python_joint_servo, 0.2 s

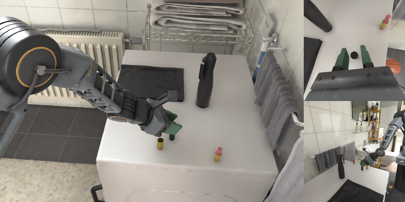R joints 23 39 109 -119 32 -35, 539 -322 922, 43 -67 -60, -85 -53 -1, 34. Torso joints 521. Camera -19 -416 1551, 70 20 -69, 28 -96 0
arm.servo_j([0.398, 0.683, 1.907, -2.070, 0.566, -0.608])
arm.gripper.move(0.034)
torso.move(0.521)

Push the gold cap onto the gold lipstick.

arm.servo_j([0.385, 0.622, 1.973, -2.059, 0.574, -0.606])
